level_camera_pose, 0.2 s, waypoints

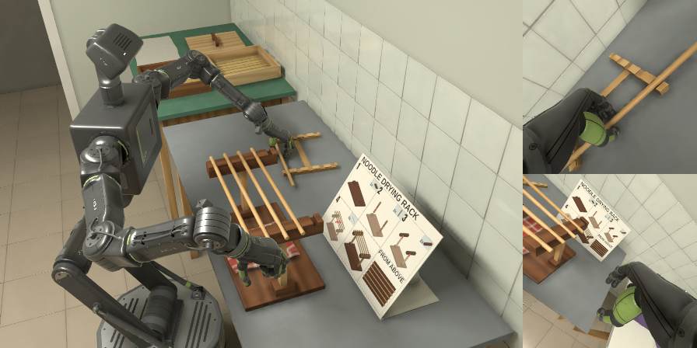R -28 834 773, -1 100 -1, 90 1 44, 50, tips 15 14 124, 23 79 125, 6 79 125, -10 40 66, -21 39 59. L 42 1146 1718, 1 100 -1, -100 1 -2, 22, tips 15 -28 124, 21 -65 126, 4 -65 125, -13 -66 122, -28 -68 109. Base. Camera 1166, -2 59 81, 100 3 0
R493709443499600499590501544050t500500500i500500500m500500500r500500500l500500500 L511786679501600499400501498022t500500500i500500500m500500500r500500500l500500500 B500500500

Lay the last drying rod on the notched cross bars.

R493709443499600499590501544051r500500499 L511786679501600499400501498012t500495500i500506500m500505500r500505500l500505500
